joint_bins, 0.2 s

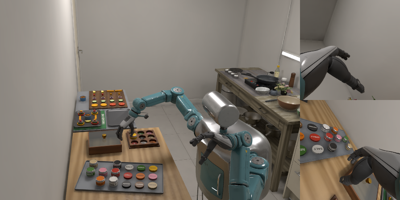R joints 48 108 -36 110 102 -49 2, 448 -491 140, -1 -1 -100, 99 12 -1, 60, tips 15 9 124, 24 84 126, 7 84 125. L joints 94 36 -16 144 23 -115 38, 455 260 468, 88 9 -46, -45 -8 -89, 96, tips 15 12 123, 21 -106 124, 4 -106 125. Torso joints 217. Base. Camera 1036 1012 1059, -41 -83 -38, -90 44 3

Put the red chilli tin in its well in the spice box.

111 91 171 132 92 97 155 159 128 128 128 128 128 128 128 128 128 128 128 128 128 128 128 128 255 128 128 128 128 128 128 128 128 128 128 128 128 128
